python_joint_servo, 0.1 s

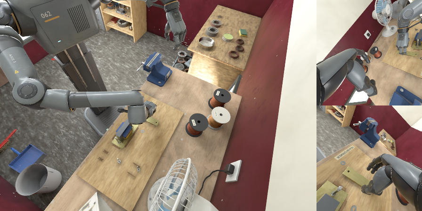R joints 64 27 -69 70 104 -62 -65, 566 40 69, 0 0 -100, -31 95 0, 50, tips 17 13 124, 27 80 125, 6 80 125, -13 40 67. L joints 4 74 12 136 72 -80 30, 483 296 335, 0 0 -100, -97 26 0, 35, tips 17 -11 112, 27 -82 114, 6 -44 75, -13 -40 67. Torso joints 789. Camera 840 -206 790, -32 40 -86, 72 69 5
right.servo_j([1.121, 0.468, -1.204, 1.221, 1.812, -1.083, -1.130])
right.gripper.move(0.050)
right.move_thumb(0.017, 0.013, 0.124)
right.move_index(0.027, 0.080, 0.125)
right.move_middle(0.006, 0.080, 0.125)
right.move_ring(-0.013, 0.040, 0.067)
left.servo_j([0.075, 1.300, 0.205, 2.381, 1.253, -1.400, 0.518])
left.gripper.move(0.035)
left.move_thumb(0.017, -0.011, 0.112)
left.move_index(0.027, -0.082, 0.114)
left.move_middle(0.006, -0.044, 0.075)
left.move_ring(-0.013, -0.040, 0.067)
torso.move(0.789)

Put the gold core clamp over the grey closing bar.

right.servo_j([1.121, 0.466, -1.205, 1.218, 1.810, -1.081, -1.131])
right.gripper.move(0.049)
right.move_thumb(0.017, 0.015, 0.124)
right.move_index(0.026, 0.080, 0.125)
right.move_middle(0.006, 0.079, 0.125)
left.servo_j([0.074, 1.299, 0.206, 2.381, 1.253, -1.400, 0.517])
left.move_thumb(0.017, -0.012, 0.112)
left.move_index(0.027, -0.081, 0.113)
